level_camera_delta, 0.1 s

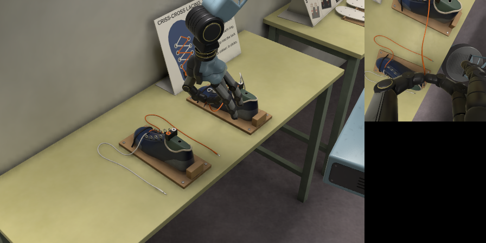R 62 879 1169, 5 99 9, 93 -1 -37, 0, tips 0 -12 158, 30 95 176, 0 8 161, -30 96 176. Base. Camera 1087, -1 63 77, 100 2 0

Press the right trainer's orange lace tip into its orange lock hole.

R520501526531496487500t500517488i500500500m500473480r500500500 B500500500
